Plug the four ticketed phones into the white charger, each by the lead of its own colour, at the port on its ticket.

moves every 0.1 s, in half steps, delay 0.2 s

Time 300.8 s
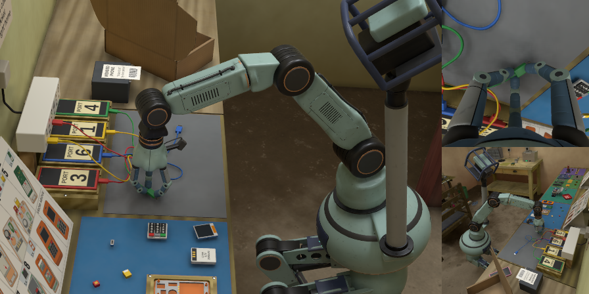C538 R481807594499600501504501400017t500489646i524513645m491504646e562728622

R493472509500508502500t500507497i490494497
R487454513500518502500
R482444520500532500500
R476444524500546500500
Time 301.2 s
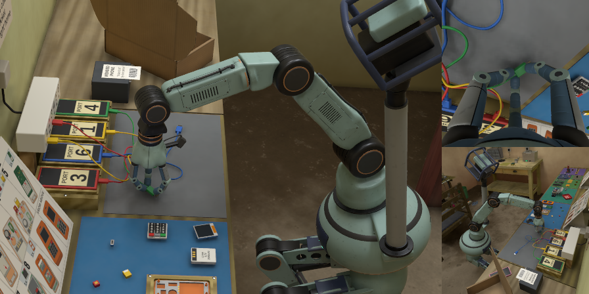C538 R480804595498600501501501400016t500489645i524513646m491505646e562727622

R472448528498556500500
R472456528498560500500
R470464529498562502500
R470470531497562506500
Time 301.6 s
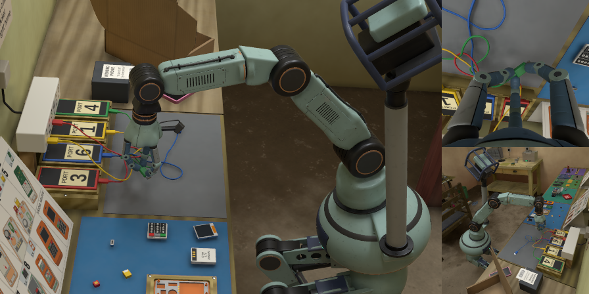C538 R475792600498600501469500405016t500489646i524513646m491505646e559729624

R472474530495560508500
R472476530495560512500
R470480531493560515500
R470482531491560517500
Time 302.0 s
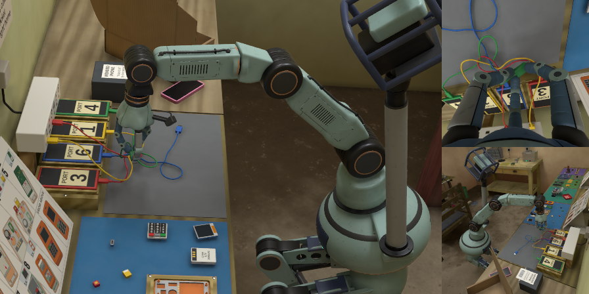C538 R468785607494600500429496429016t500489646i524513646m491505646e556732625

R470486531489560517500
R470488531487560517500
R471490533486558519500
R470490531484556519500
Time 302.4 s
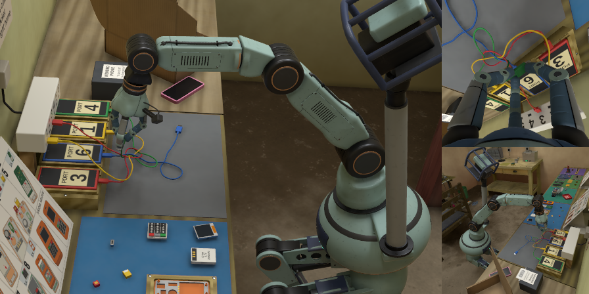C538 R462781613482598499407483469016t500489646i524513646m491505646e557730628

R468492531482556520500
R466494529480554520500
R464498531476554520500
R464498531474552522500
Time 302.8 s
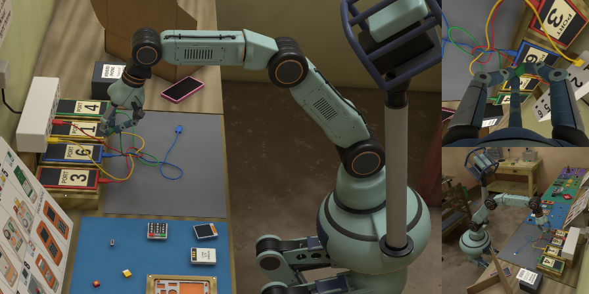C538 R454779620468595498406468514016t500489646i524513646m491505646e560727632

R462500531474550522500
R458504530472550522500
R450510528470546523500
R444514527472540520500
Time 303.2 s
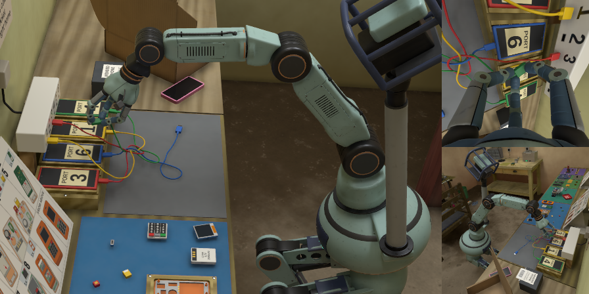C538 R446779627452588496426462555016t500489646i524513646m491505646e563725634

R444518521479530516500
R447518514487520513500
R462514507493510509500
R478508502
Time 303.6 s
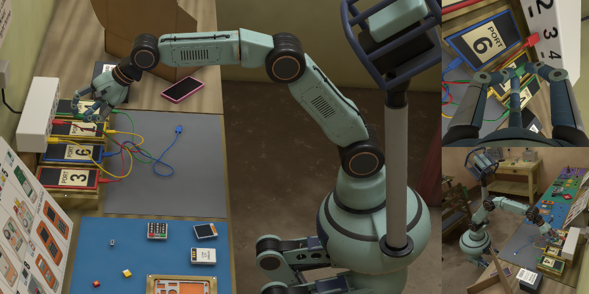C538 R434781633439579496452467581016t500489646i524513646m491505646e559728636

R490502501
hold
hold
hold
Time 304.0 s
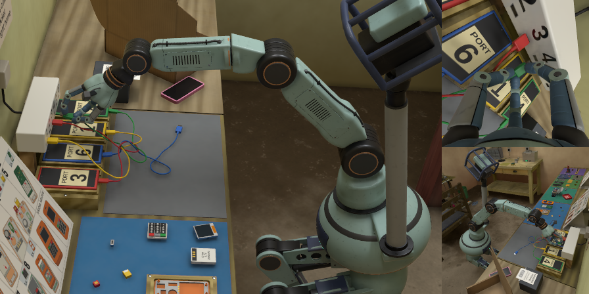C538 R428783634436577497457468585016t500489646i524513646m491505646e555732636

hold
R496500498
R492500499
R490500501500500502500
R490498501
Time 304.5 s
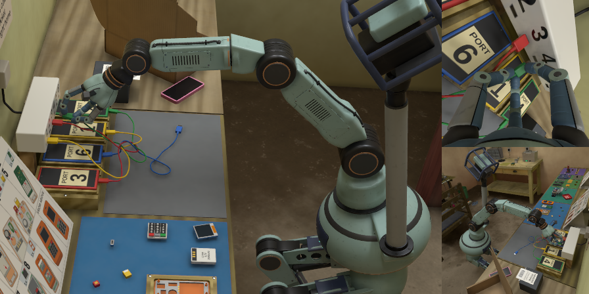C538 R428783633436577497457468584016t500489646i524513646m491505646e555732636

R490498501500500502500
R492500501
R494500501
R494500501
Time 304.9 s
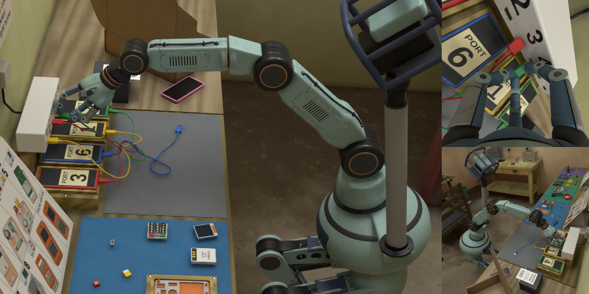C538 R425783634435576497458467584016t500489646i524513646m491505646e553734636

R494500499
R494500499
R494500501
hold
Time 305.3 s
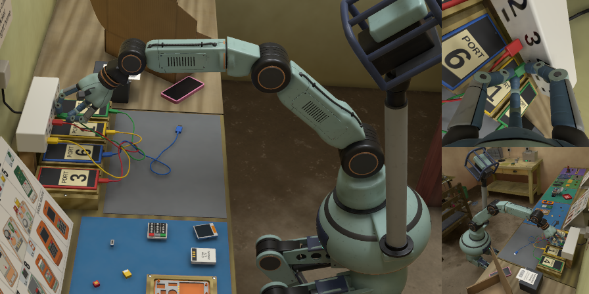C538 R424783633435576497458467584016t500489646i523513646m491504646e552735636

hold
Rt500509496i488494495m513494493
R498498500500500504500t500510495i487493494m514493492
R498498500499500506500i486493494
R498494500499500508500
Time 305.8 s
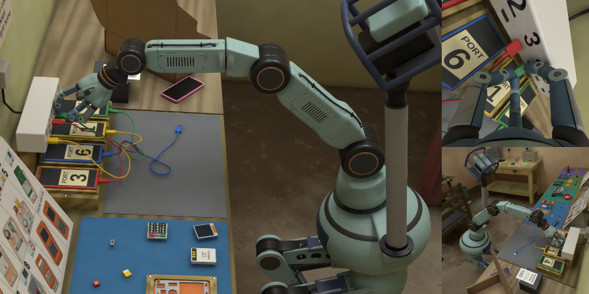C538 R424783634435576497458467584015t500489646i523513646m491504646e552736636

R500490500499500510500
R500488500499500510500
R498490500499500510500t500511495m515493492
R496492500501500510500
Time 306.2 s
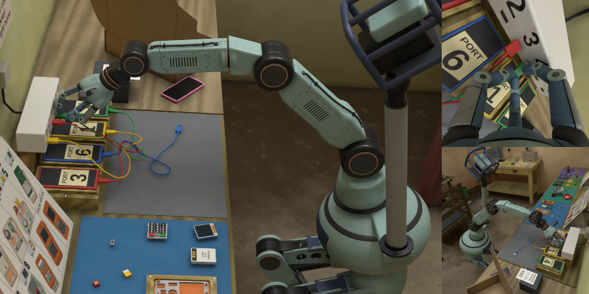C538 R424782633431572496459466585009t500489646i515509643m491504646e554733637

R496492500501502508500
R494494499501500506500t500510495i500500501m515491491
hold
R494498499
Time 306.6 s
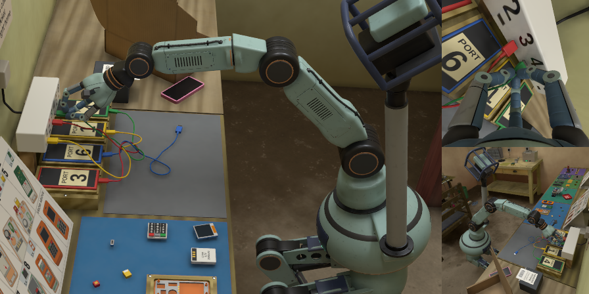C538 R424781634427568497462463585004t500491646i510506640m492505646e557731636

hold
Rt500511495i499499499
R494498499498500502500
hold
Rm516490490
